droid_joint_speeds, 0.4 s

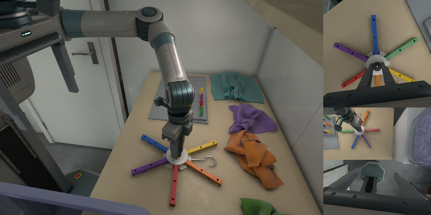R joints 124 25 -96 124 -60 81 -85, 411 -54 358, 0 0 -100, 0 -100 0, 128. L joints 90 26 -111 86 91 -69 -135, 658 142 42, 0 0 -100, 26 97 0, 30. Torso joints 767. Base. Camera 753 -278 592, -27 74 -62, 95 32 -3

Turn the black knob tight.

[0.01, 0.00, 0.00, 0.01, 0.00, 0.00, 0.01, 0.00, 0.01, 0.01, 0.01, 0.02, 0.00, -0.01, 0.49, 0.67, 0.000, 0.000, 0.000, 0.000]
